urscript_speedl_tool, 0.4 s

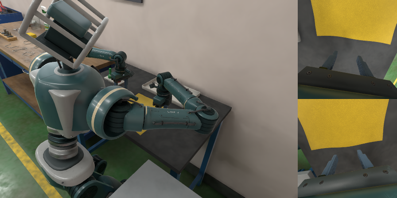R 96 643 801, 1 100 -1, 60 1 80, 60. L -146 641 1034, -1 100 0, -74 -1 -67, 60. Base. Camera 710, 3 57 82, 100 -4 0

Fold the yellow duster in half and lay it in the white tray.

speedl(in_tool([0.050, -0.003, 0.064, 0.00, 0.00, 0.13]), a=5) # right
rq_move(115) # right
speedl(in_tool([0.119, 0.041, 0.073, 0.00, 0.01, -0.25]), a=5) # left
rq_move(116) # left
set_base([0.000, 0.000, 0.000])
